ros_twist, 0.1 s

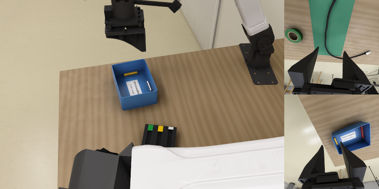R 409 -273 109, -1 0 -100, -5 100 1, 52. L 398 292 109, 2 0 -100, -6 100 0, 75. Camera 392 412 599, 3 -70 -71, -100 0 -4

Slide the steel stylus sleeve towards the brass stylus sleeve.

right_twist: {linear: {x: 0.040, y: 0.195, z: -0.080}, angular: {x: -0.02, y: 0.10, z: 0.51}}
right_gripper: {position: 0.052}
left_twist: {linear: {x: 0.000, y: 0.000, z: 0.000}, angular: {x: 0.00, y: 0.00, z: 0.00}}
left_gripper: {position: 0.075}
